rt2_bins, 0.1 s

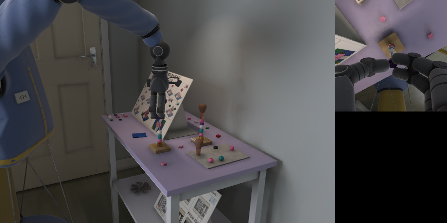R 696 -10 143, -1 0 -100, -8 -100 0, 4, tips 0 -15 159, 15 10 159, -15 13 161. Base. Camera 821 -1088 508, -8 95 -30, 100 9 0

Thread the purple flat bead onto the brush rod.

0 128 128 126 128 128 128 255 128 128 128 128 128 128 128 128 128 128 128 128
